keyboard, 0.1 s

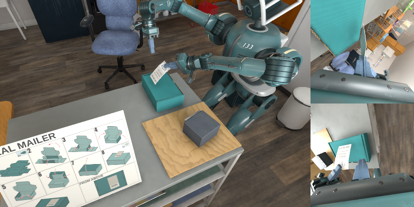R -14 552 923, 12 95 -28, -35 31 89, 0. L 62 579 822, -82 41 40, -52 -83 -21, 0. Base. Camera 757, 0 72 69, 100 0 0

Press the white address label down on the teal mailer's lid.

R> a1 f8 s10 L> a2 f9 x1
